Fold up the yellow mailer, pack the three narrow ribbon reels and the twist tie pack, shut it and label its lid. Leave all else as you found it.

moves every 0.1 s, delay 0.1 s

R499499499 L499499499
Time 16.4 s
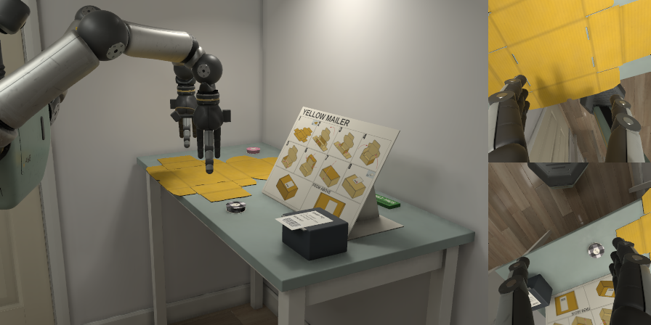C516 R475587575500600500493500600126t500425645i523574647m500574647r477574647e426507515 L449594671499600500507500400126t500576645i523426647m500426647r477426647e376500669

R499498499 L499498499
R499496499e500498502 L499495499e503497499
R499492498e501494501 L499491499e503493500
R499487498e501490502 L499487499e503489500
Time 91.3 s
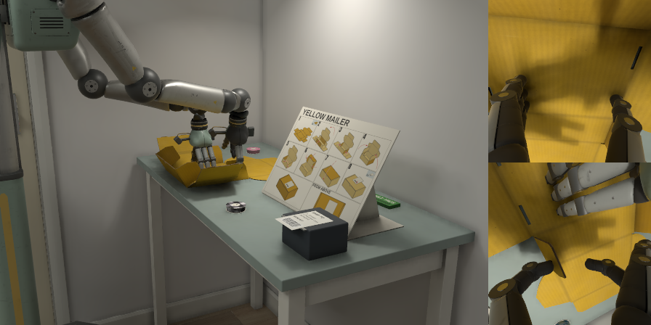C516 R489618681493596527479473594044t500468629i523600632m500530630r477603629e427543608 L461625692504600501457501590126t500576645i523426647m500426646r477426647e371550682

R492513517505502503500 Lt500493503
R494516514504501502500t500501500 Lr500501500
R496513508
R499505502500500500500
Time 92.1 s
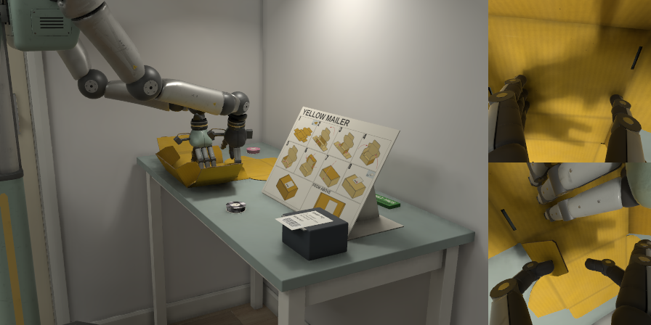C516 R489619682494596527479472594043t500468629i523600632m500530630r477603629e428541610 L461625692504600501457501590126t500576645i523426647m500426646r477426646e371550682

R513485470491496496500e499506489
R505470488495497498500 L496512497
R503467493494495498500 L498512493
R503476490491492498500 L500512487
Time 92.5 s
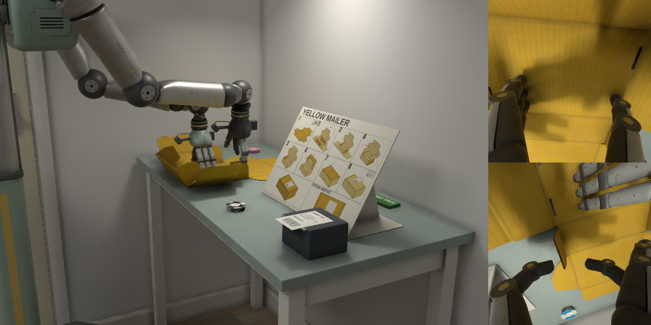C516 R494611671498599516472484595043t500468629i523600632m500530630r477603629e426545604 L461625692504600501457501590126t500576645i523427647m500426647r477426646e371550682

R505479487489490498500 L503512482
R505482486489490498500 L504512480i500504502
R504489490493494499500 L502512485m500499500
R502496495 L498512491t500490504i500503501m500498500r500499500
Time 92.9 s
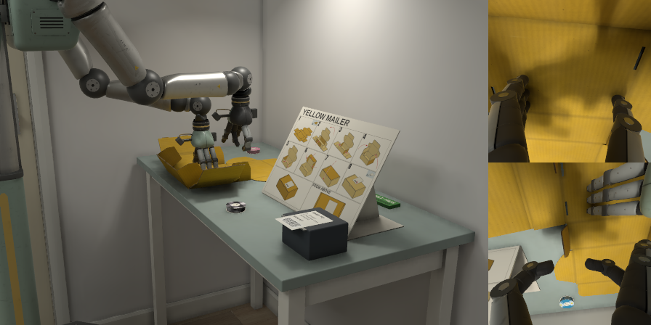C516 R495602665500600501459500591043t500468629i523600632m500530630r477603629e430543604 L464625687504600500457502590126t500578644i523429648m500428647r477427647e373549681

L495512497i500502501
R500500500500500500500 L494512499t500489505
L494512499t500488505i500502501m500499499
Lm500499499
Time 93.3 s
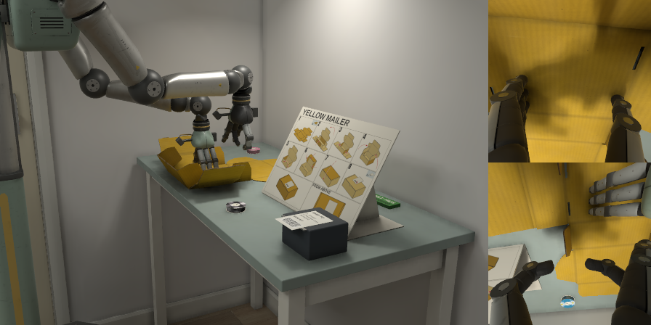C516 R495602665500600500458500591043t500468629i523600632m500530630r477603629e430543604 L464625688504600500457501590126t500577645i523427647m500426647r477425646e373550681

L495512498501500501500i500502501r500501500
hold
Ri500502498m500501501 Li500503501
Rt500495506i500499501m500506506r500496504 Lr500502501
Rt500484513i500493505m500519514r500487510 Lm500501500
Rt500466516i500485510m500533515r500479514 Lt500490503i500503501
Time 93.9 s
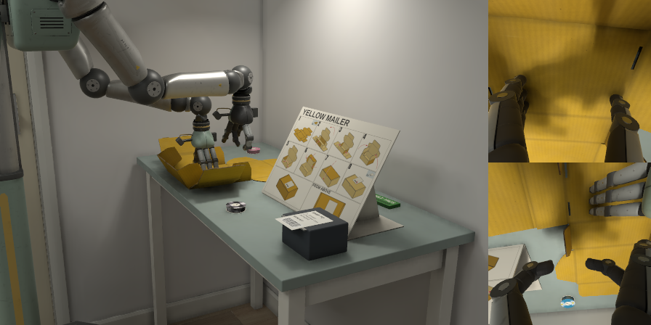C516 R495602665500600500459500591050t500466632i523598633m500533634r477601631e430543604 L463625688504600501457501590126t500575645i523426647m500425646r477425646e373549681

Rt500466512i500479512m500536510r500476514 Lm500502501r500503501
Rt500471503i500482509r500482509
Rm500511500
Rm500503499 Lm500503501
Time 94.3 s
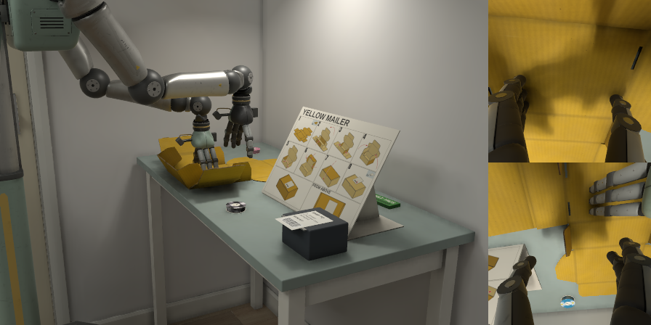C516 R495602665500600500459500591121t500432647i523579645m500571647r477578645e430543604 L463625688504600501457501590126t500575645i523426646m500425646r477425646e373550681

Rt500497499
Rt500501499i500497500m500499499r500498500
R500503500t500505500i500494500m500495500r500495500 Li500504502r500503502
R500507500m500494500r500495500 Lm500503502r500504502
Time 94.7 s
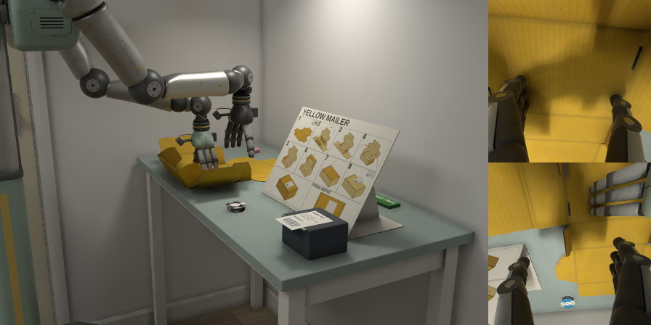C516 R495602665500600500459500591126t500426645i523574646m500573646r477573647e430543604 L463625688504600501457501590126t500576645i523426646m500425646r477425646e373550681

R500509500t500504500i500495500m500494500r500496500 Lm500504502
R500509500t500504500i500495500m500495500r500496500 Lt500491504
R500508500i500495500m500495500r500496500
R500507500500499500500t500503500i500495500m500495500r500496500
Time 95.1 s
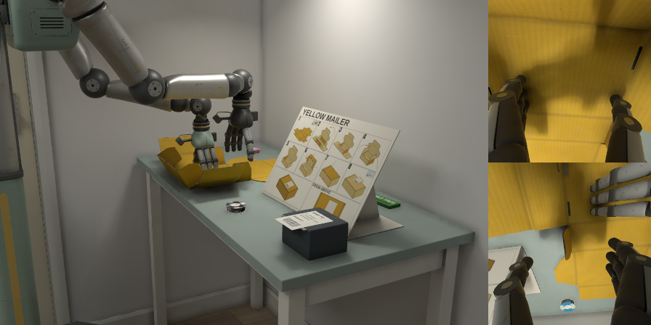C516 R495606665500600500459500591115t500432645i523565647m500565647r477566647e431543603 L463625688504600501457501591126t500576645i523426647m500425647r477425647e373550681

R500508500t500503500i500495500m500495500r500496500 Lm500504501r500504501
R500508500t500503500i500495500m500495500r500496500
R500507500t500503500i500495500m500495500r500496500
R500507500t500503500i500495500m500495500r500496500
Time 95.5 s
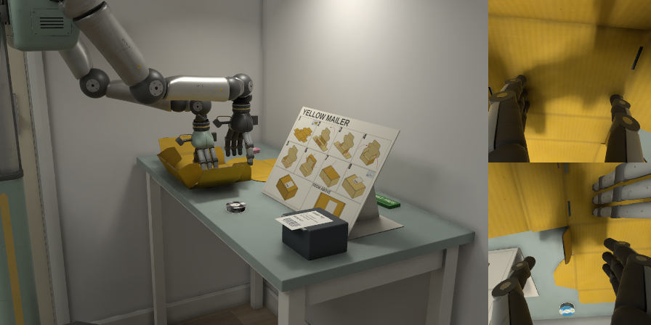C516 R495609665500600500458500591105t500435645i523559647m500559647r477561647e432543603 L464625688504600501457501591126t500576645i523426647m500426646r477426647e373550681

R500507500t500504500i500495500m500495500r500496500
R500507500t500504500i500495500m500495500r500496500
R500506500t500504500i500495500m500495500r500496500 Li500503501
R500506500t500504500i500495500m500495500r500496500
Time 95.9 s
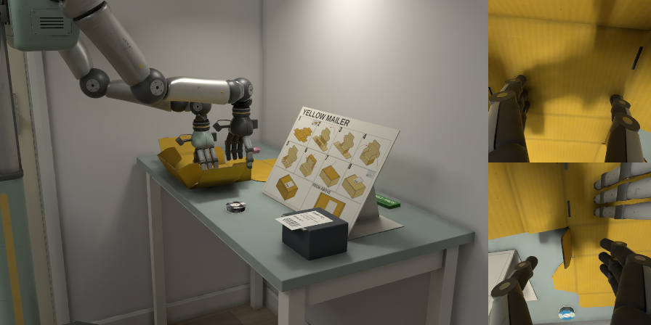C516 R495612665500600500458500591097t500439645i523554647m500553646r477557647e432542603 L464625688504600501457501591126t500576645i523426647m500426646r477427647e373550681

R499507500t500504500i500495500m500495500r500496500 Lm500504502
R499506500t500504500i500495500m500495500r500496500 Lr500502501
R500505500t500504500i500495500m500495500r500496500 Lt500490503
R500505500t500505500i500495500m500495500r500496500
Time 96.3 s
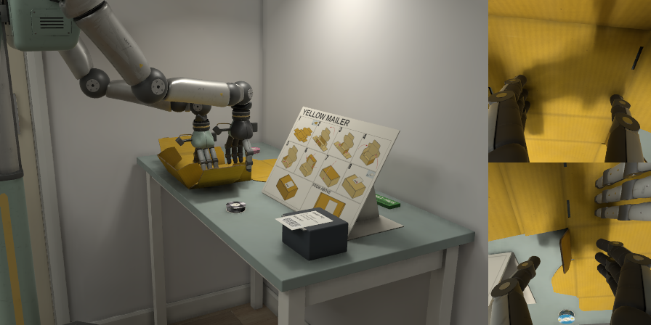C516 R495615665500600500458500591087t500443645i523549646m500548646r477553647e433542603 L464625688504600501457501591126t500576645i523426647m500426647r477427647e373550681

R500505500t500505500i500495500m500495500r500496500
R500505500t500505500i500495500m500495500r500496500
R500504500t500505500i500495500m500495500r500495500 Lt500490504
R499504500500499500500t500505500i500495500m500495500r500495500
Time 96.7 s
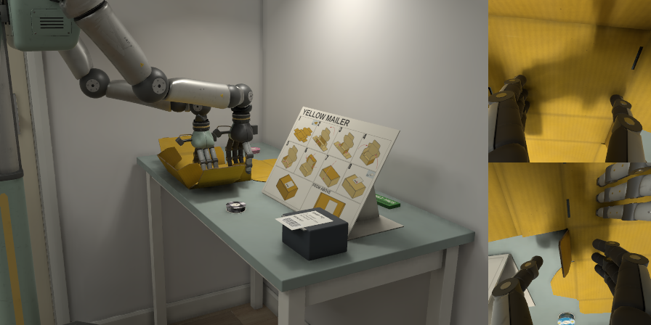C516 R495617665500600500458500591077t500448645i523543646m500542646r477548647e433542603 L463625688504600501457501591126t500576645i523426646m500426647r477426647e373550681

R500503500t500505500i500495500m500495500r500495500
R500503500t500505500i500495500m500495500r500495500
R500502500t500504500i500495500m500495500r500495500
R500502500t500504500i500495500m500495500r500495500
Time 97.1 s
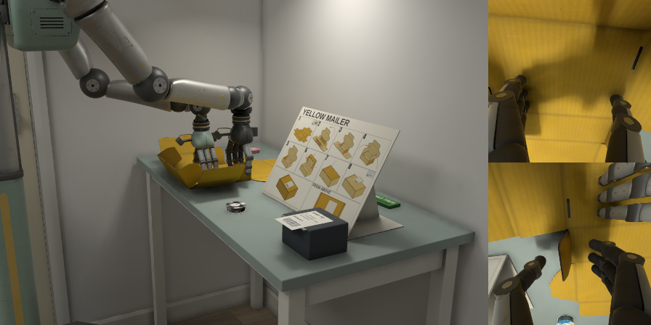C516 R495618665500600500457500590066t500453645i523537646m500537646r477543647e434542603 L463625688504600501457501591126t500576645i523426646m500426647r477426647e373550681

R500502500t500504500i500495500m500495500r500495500
Rt500504500i500495500m500495500r500495500
Rt500504500i500495500m500495500r500495500
Rt500505500i500495500m500495500r500495500
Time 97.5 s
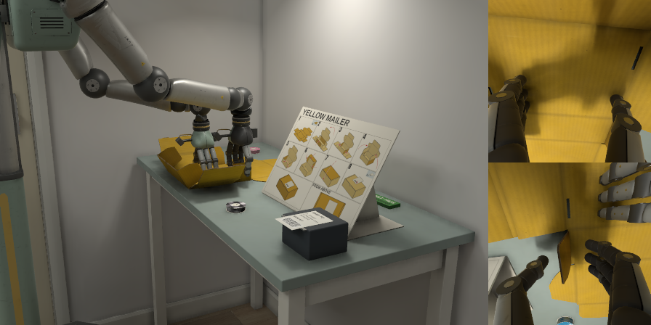C516 R495619665500600500457500590056t500457645i523532647m500531647r477537647e434541603 L463625688504600501457501591126t500576645i523426646m500426647r477426647e373550681

Rt500505500i500495500m500495500r500495500 Lr500502501
Rt500505500i500495500m500495500r500495500
Rt500505500i500495500m500495500r500495500
Rt500505500i500495500m500495500r500495500 Lm500505501
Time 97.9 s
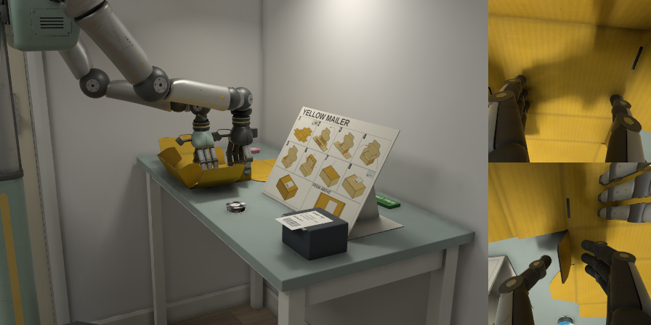C516 R495619665500600500457500590044t500462645i523525647m500525647r477531647e434541603 L463625688504600501457501591126t500576645i523426646m500426647r477426647e373550681

Rt500506500i500495500m500495500r500494500 Lt500490504i500503502
Rt500506500i500495500m500495500r500494500
Rt500506500i500495500m500495500r500494500
Rt500506499i500495500m500495500r500494500 Lt500490504
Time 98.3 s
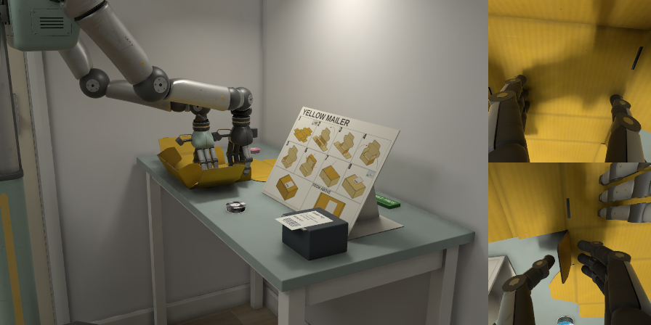C516 R495619665500600500457500590034t500468646i523520647m500520647r477525647e434541603 L463625688504600501457501591126t500576645i523426647m500427646r477426647e373550681

Rt500506499i500495500m500495500r500494500
Rt500506500i500495500m500495500r500494500 Li500503501m500503502
Rt500505500i500495500m500495500r500494500
Rt500505500i500495500m500495500r500494500 Lm500502502
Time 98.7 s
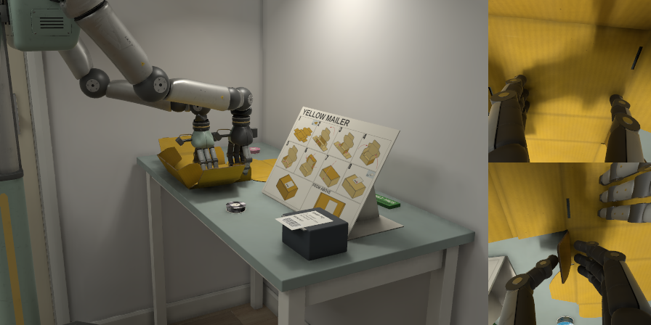C516 R495619665500600500457500590021t500475645i523514647m500513647r477518647e434541603 L463625688504600501457501591126t500575645i523426647m500427647r477426647e373550681

Rt500505500i500495500m500495500r500494500
Rt500505500i500495500m500495500r500494500 Lm500502501
Rt500505500i500495500m500495500r500494500 Li500503501
Rt500505500i500495500m500496500r500494500
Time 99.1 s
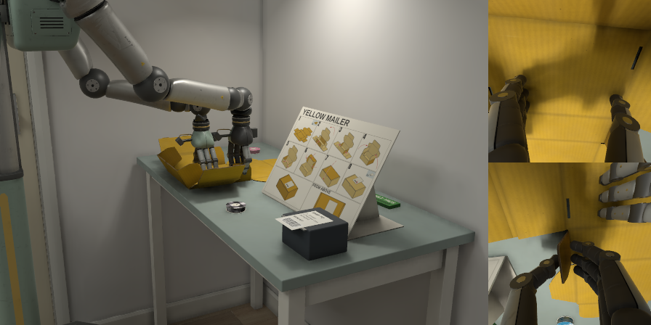C516 R495619665500600500457500590010t500480645i523509647m500508647r477511647e434541603 L463625688504600501457501591126t500575645i523426647m500427647r477426647e373550681

Rt500505500m500497500r500494500
Rt500505500 Lt500491503m500502500
Rt500505500
Rt500503500 Lr500502500
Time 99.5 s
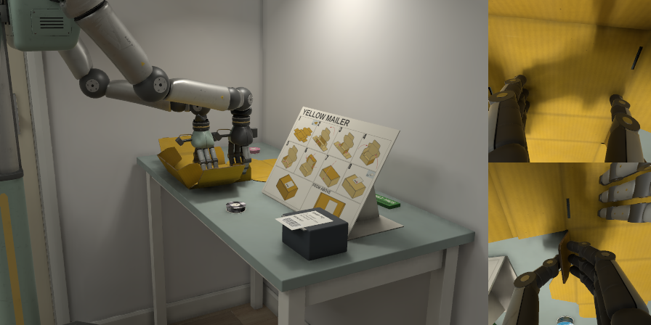C516 R495619665500600500457500590002t500484645i523505647m500505647r477505647e434541603 L463625688504600501457501591126t500575645i523426647m500427647r477426647e373550681

Rt500506497i500496498m500496498r500496498
Rt500513494i500492496m500492496r500492496
R500501499t500518491i500489495m500489495r500489495 Lm500501501r500502501
hold
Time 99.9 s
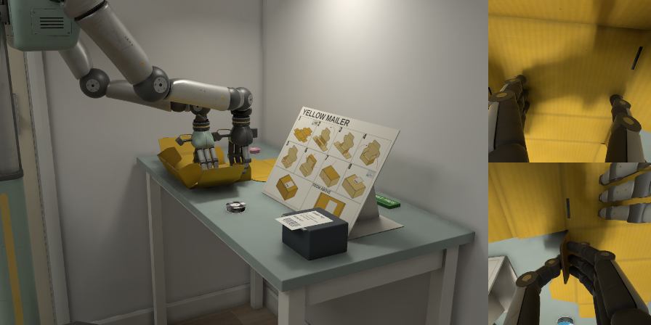C516 R495619665500600500457500590000t500487644i523504646m500504646r477504646e434541603 L463625688504600501457501591126t500575645i523426647m500427646r477426646e373550681

hold
R496497496501500498500 L495514497502500501500
R491493494502500495500 L495516497503500502500
R488493493503500494500
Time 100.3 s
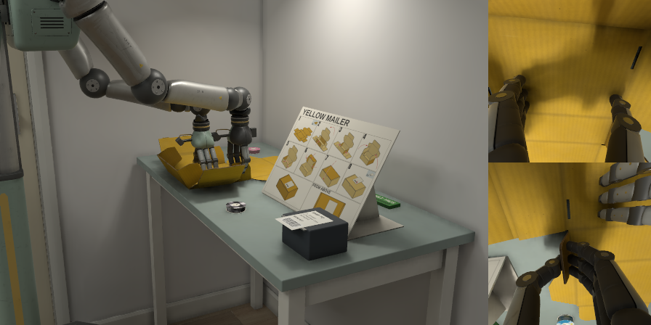C516 R494619665502600501457500590000t500487644i523503646m500503646r477503646e433543602 L463625688504600502458500591126t500575645i523425646m500425646r477426646e373550681

R487494492503500494500 L495517496503500502500i500505502
R487495491502501495500 Lt500493503
R485496491502501495500 Lm500503501
R485498492502500495500 Li500507502m500504501r500504502
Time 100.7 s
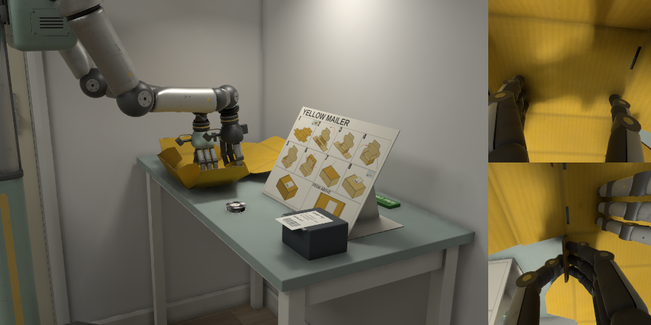C516 R490616662512599506457500590000t500487645i523503646m500503646r477502646e425550593 L463625687504600502459500591126t500574645i523424646m500424646r477425646e373549681

R484499493502500495500 Li500507503
R484502492502500495500 Lt500494503m500505502r500505502
R483504492502500495500 Li500508503
R483507492502500495500r500493497 Li500509503
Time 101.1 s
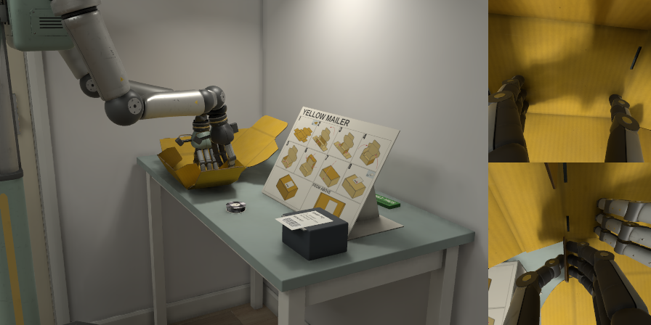C516 R485615660521597510457500590000t500487644i523503646m500503646r477502646e419554583 L463625687504600502460500591126t500574646i523424645m500424646r477425646e373549681

R483510492502500495500 Lm500506502r500505502
R484513492502500495500 Lt500495502i500509504r500505502
R486515492502500496500 Li500509504m500506503r500505502
R491513494
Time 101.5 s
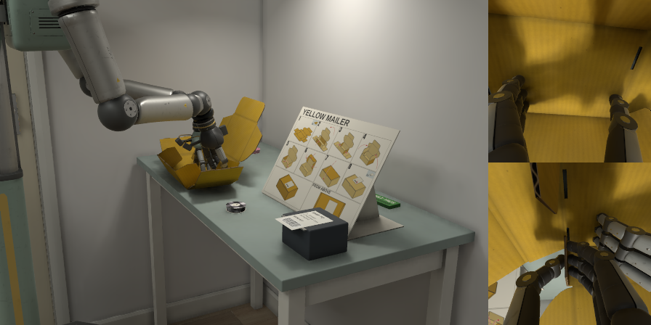C516 R479617657531594515457500590000t500488644i523503647m500503646r477502646e418555572 L463625687504600502459500591126t500575646i523424646m500425646r477425646e374549681

Lt500495501i500510504r500506502
R499507499 Li500510504
R499507499499501501500
Ri500489495 Lt500495502i500511505m500507503
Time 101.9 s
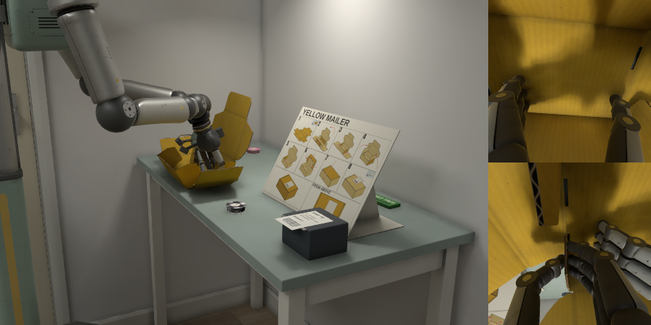C516 R477619657532594515457500590000t500488644i523503647m500503646r477502646e418555569 L463625687504600502459500591126t500575645i523424646m500425646r477426646e374549681

hold
L495515501t500495502
L495505501i500512504r500505502
L495491500503497502500t500496502m500507502
L494473499503496499500i500511503r500504502
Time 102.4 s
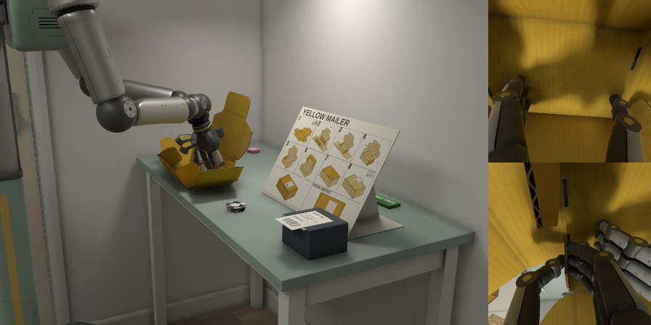C516 R477619657532594515457500590000t500488644i523503647m500503646r477502646e418555568 L463624687503600502459500591126t500573646i523427648m500427647r477428647e372550681

L493458498503494496500t500501500i500503501m500501500r500499500
Ri500490495r500491496 L489454499502493494500t500503499i500493498m500495499r500496499
L488460502501492494500t500504498i500491497m500494498r500496498
L484469508501489494500i500493497
